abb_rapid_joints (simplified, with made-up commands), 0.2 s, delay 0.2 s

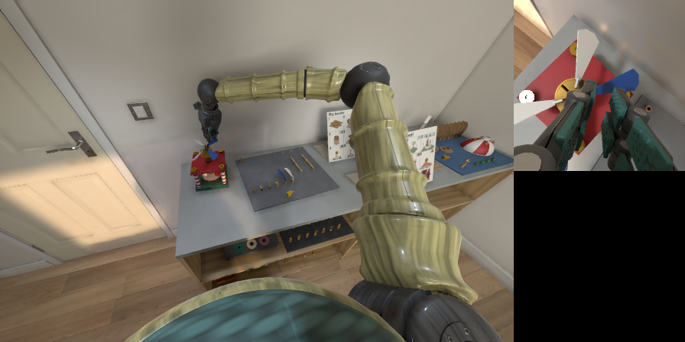R joints 112 33 70 95 94 65 -137, 864 -71 1069, 34 12 -93, 31 -95 -1, 18. Torso joints 634. Base. Head -21 42. Camera 128 -29 1489, 69 -26 -67, -35 -94 0
MoveAbsJ [112.4,33.2,70.0,94.5,94.0,65.3,-137.0], v10, fine, tool0;
g_MoveTo 18.0;
Set_torso [633.9];
Set_base [0.0,0.0,0.0];
Set_head [-20.6,42.5];

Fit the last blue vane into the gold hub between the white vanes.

MoveAbsJ [113.6,42.6,66.7,103.8,89.9,64.9,-131.6], v300, fine, tool0;
Set_base [0.1,0.0,0.0];
